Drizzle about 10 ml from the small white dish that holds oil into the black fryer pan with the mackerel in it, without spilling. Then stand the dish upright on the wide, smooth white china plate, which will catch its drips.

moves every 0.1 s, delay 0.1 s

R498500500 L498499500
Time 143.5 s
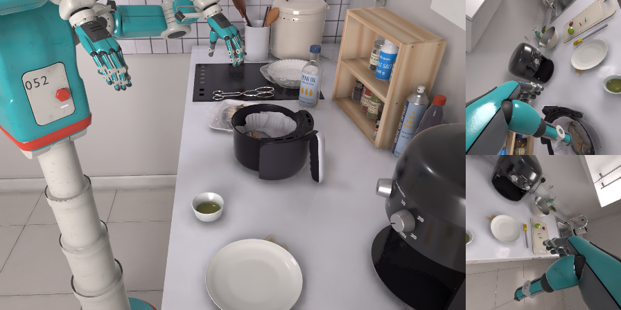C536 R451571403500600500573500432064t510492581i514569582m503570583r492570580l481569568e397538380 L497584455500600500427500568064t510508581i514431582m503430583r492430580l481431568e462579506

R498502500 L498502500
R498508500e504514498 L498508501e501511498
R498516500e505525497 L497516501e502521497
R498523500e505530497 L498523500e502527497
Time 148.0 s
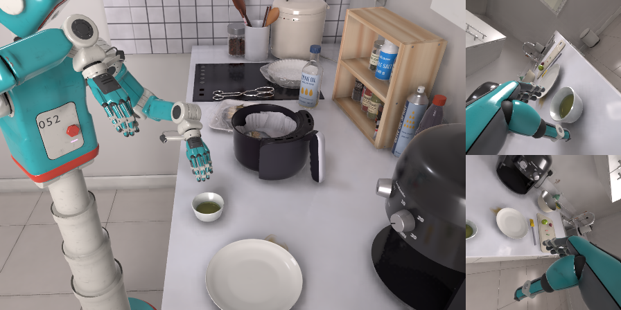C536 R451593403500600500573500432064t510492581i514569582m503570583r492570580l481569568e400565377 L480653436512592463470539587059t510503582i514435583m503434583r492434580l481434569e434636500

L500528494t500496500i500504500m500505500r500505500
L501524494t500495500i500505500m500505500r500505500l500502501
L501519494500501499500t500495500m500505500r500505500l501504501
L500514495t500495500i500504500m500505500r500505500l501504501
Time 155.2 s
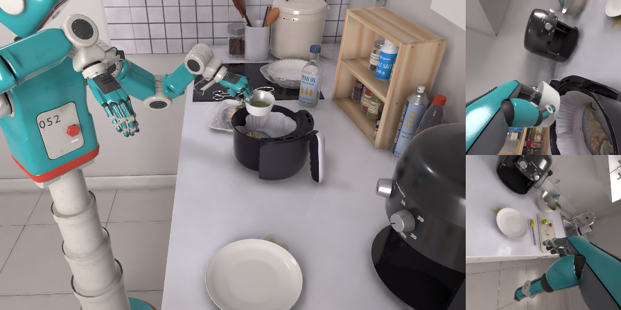C536 R451593403500600500573500432064t510492581i514569582m503570583r492570580l481569568e400565377 L512623477542590513419531550000t511472581i512461582m504468583r492470579l482467571e446629502

L507512543516492496500
L505511535514493496500
L502508526511495497500t493483490i501512495r501504497l500499500
L500504514506497498500
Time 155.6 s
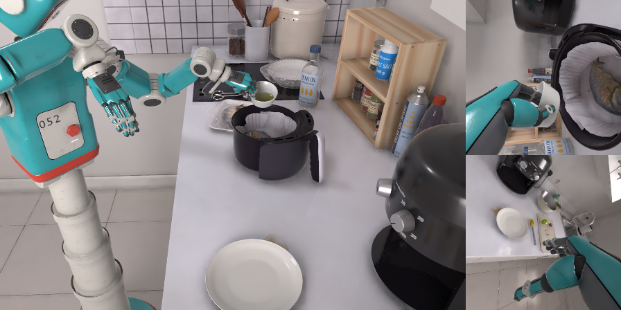C536 R451593403500600500573500432064t510492581i514569582m503570583r492570580l481569568e400565377 L515628491545583533416526547000t511472581i512461582m504468583r492469579l482467571e442629505

L499501505502499499500
Li501511495r500503498
hold
hold
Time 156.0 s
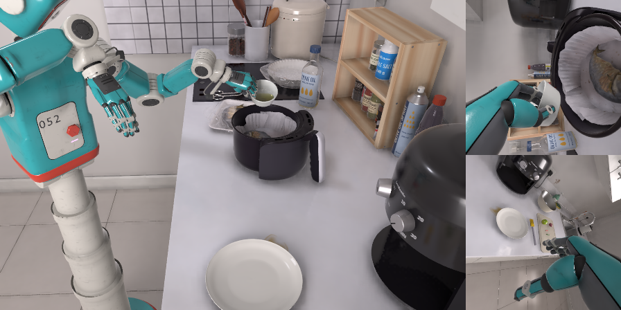C536 R451593403500600500573500432064t510492581i514569582m503570583r492570580l481569568e400565377 L515628494545581537415526547000t511472581i514461582m504468583r492469579l482466571e441629505

Li499508497
hold
Lr501505497
hold
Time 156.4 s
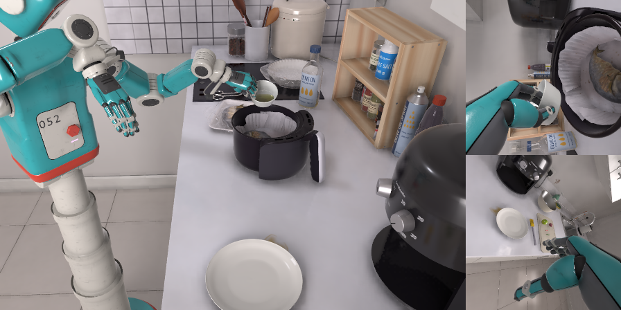C536 R451593403500600500573500432064t510492581i514569582m503570583r492570580l481569568e400565377 L515628494545581537415526547000t510472581i514461582m504467583r492468579l482465572e441629505

Lt495482491i500510496
hold
hold
hold
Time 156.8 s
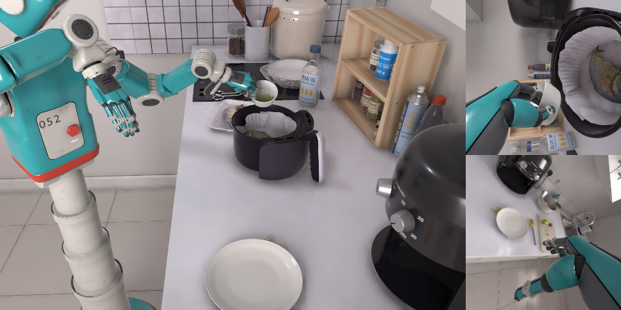C536 R451593403500600500573500432064t510492581i514569582m503570583r492570580l481569568e400565377 L515628494545581537415526547000t510472582i514461582m504467583r492468579l482465572e441629505

hold
hold
Li500509496l501501500
hold
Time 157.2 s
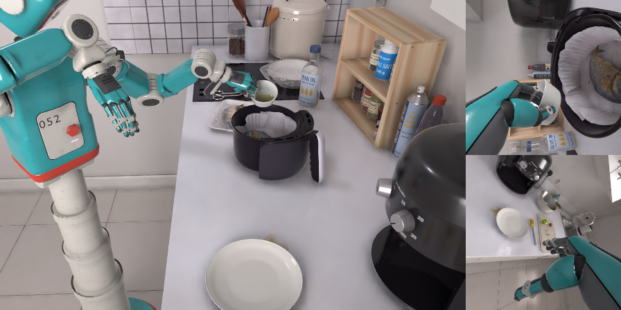C536 R451593403500600500573500432064t510492581i514569582m503570583r492570580l481569568e400565377 L515628494545581537415526547000t510472582i514461582m504467583r492468579l482465572e441629505

hold
Li499508497
hold
hold
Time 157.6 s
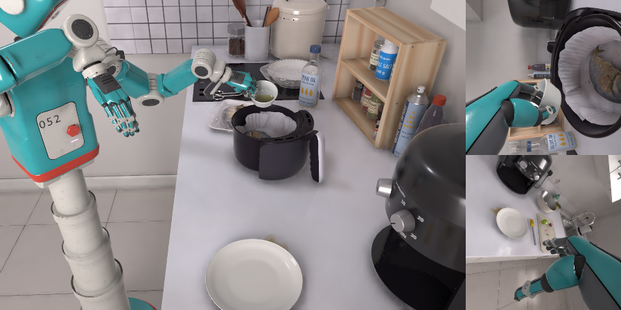C536 R451593403500600500573500432064t510492581i514569582m503570583r492570580l481569568e400565377 L515628494545581537415526547000t510472582i515461582m504467583r492468579l483465572e441629505

hold
hold
hold
hold
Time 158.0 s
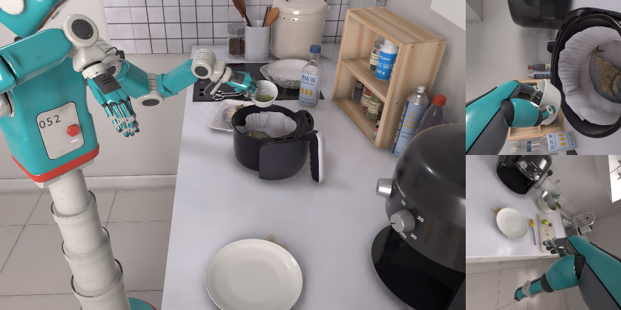C536 R451593403500600500573500432064t510492581i514569582m503570583r492570580l481569568e400565377 L515628494545581537415526547000t510472582i514461582m504467583r492468579l483465572e441629505

hold
hold
hold
L497498499504500500500
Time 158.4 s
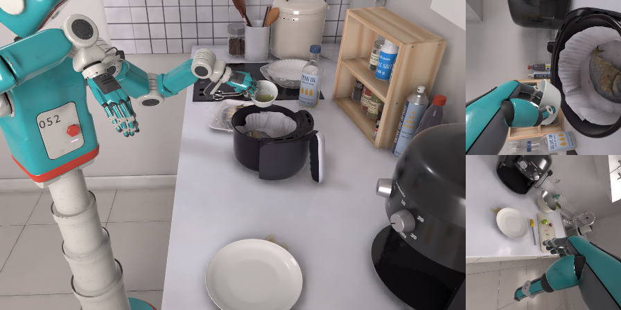C536 R451593403500600500573500432064t510492581i514569582m503570583r492570580l481569568e400565377 L515628494545581537415526547000t510472582i514461582m504467583r492468579l483465572e441629505

L496496499508500500500
L496495499511500500500
L497496498513500500500
L498496498513500499500r501506496l500502499
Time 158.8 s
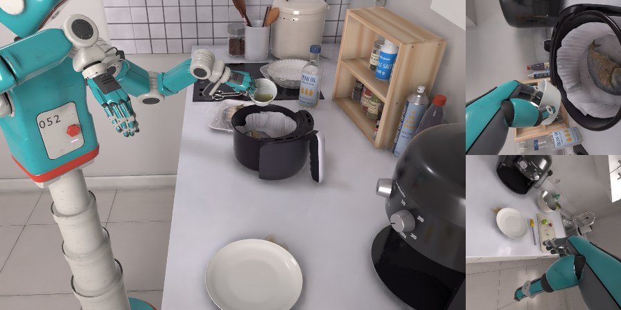C536 R451593403500600500573500432064t510492581i514569582m503570583r492570580l481569568e400565377 L514627494545575549415518550000t510472582i514461582m504467583r492468579l483465572e442628507

L498496498512499499500
L498496498511500499500
L498497499510500500500
L498498499508500500500t502479488i499511495m499506496r501501500l499499500
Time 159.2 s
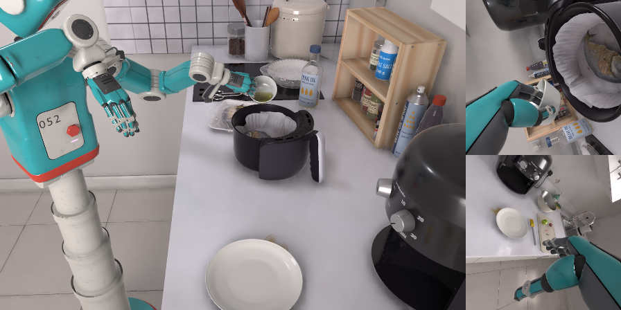C536 R451593403500600500573500432064t510492581i514569582m503570583r492570580l481569568e400565377 L514626493545566560415511552000t510472582i514461582m504467583r491469579l483466571e443626507

L498498499507500499500
L498498499506500499500
L498498499505500500500
L499498499503500500500
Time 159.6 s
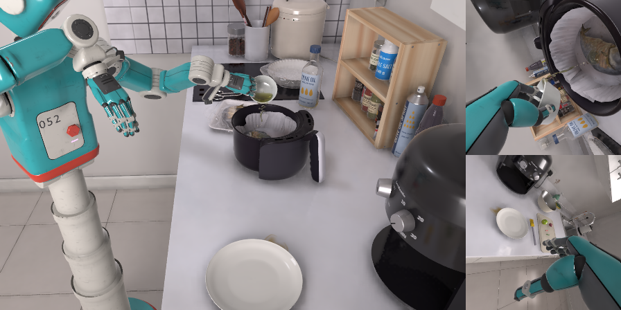C536 R451593403500600500573500432064t510492581i514569582m503570583r492570580l481569568e400565377 L514625493545560566415506553000t512471581i514461582m501467582r492468580l482465572e444625508

hold
L498499500
hold
hold
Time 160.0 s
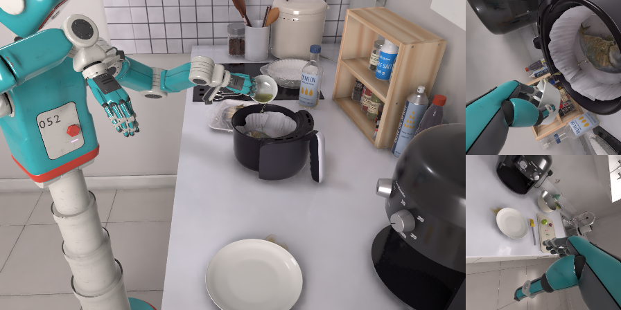C536 R451593403500600500573500432064t510492581i514569582m503570583r492570580l481569568e400565377 L514625493545559567415505553000t512471581i514461582m501467582r492468580l482465572e444625508

hold
hold
hold
hold
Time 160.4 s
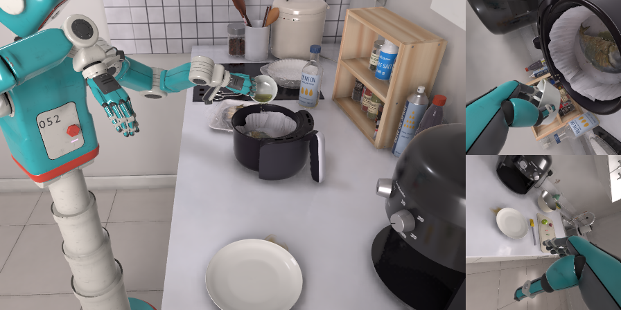C536 R451593403500600500573500432064t510492581i514569582m503570583r492570580l481569568e400565377 L514625493545559567415505553000t512471581i514461582m501467582r492468580l482465572e444625508

hold
hold
hold
hold
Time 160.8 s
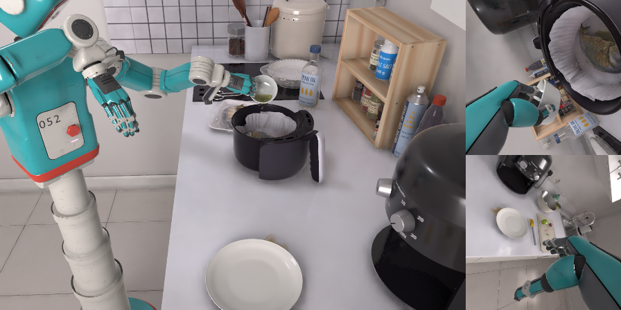C536 R451593403500600500573500432064t510492581i514569582m503570583r492570580l481569568e400565377 L514625493545559567415505553000t512471581i514461582m501467582r492468580l482465572e444625508

hold
hold
L498499500499500500500
L498500501492500500500
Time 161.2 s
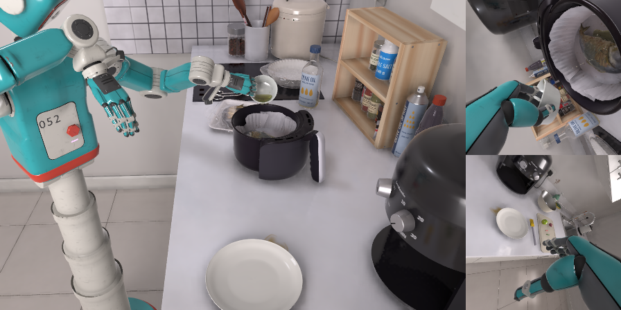C536 R451593403500600500573500432064t510492581i514569582m503570583r492570580l481569568e400565377 L514625493545559567415505553000t512471581i514461582m501467582r492468580l482465572e444625508

L498501503485500500500
L498502503482500500500
L498503503482500500500
L498503503482500500500
